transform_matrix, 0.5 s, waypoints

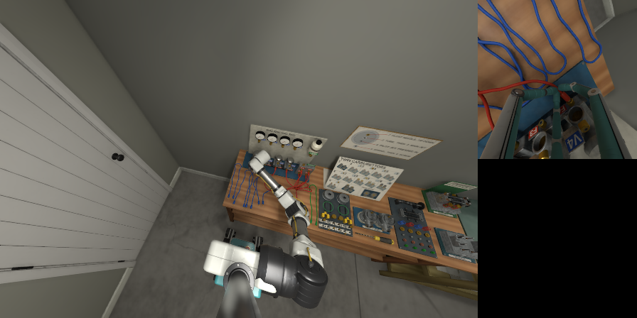R 644 45 52, 24 15 -96, 88 38 28, 1, tips 0 -6 198, 11 2 200, -4 0 200. Base. Camera 39 11 1184, 49 13 -86, 25 -97 0
matrix: -0.408 0.881 0.240 0.644 0.912 0.381 0.153 0.045 0.043 0.281 -0.959 0.052; gripper: 0.001; thumb: 0.000 -0.006 0.198; index: 0.011 0.002 0.200; middle: -0.004 0.000 0.200
base: 0.000 0.000 0.000

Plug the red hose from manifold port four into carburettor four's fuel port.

matrix: -0.406 0.880 0.247 0.651 0.913 0.378 0.153 0.047 0.041 0.287 -0.957 0.055; gripper: 0.040; thumb: 0.000 0.016 0.189; index: -0.025 -0.014 0.182; middle: 0.028 -0.016 0.182
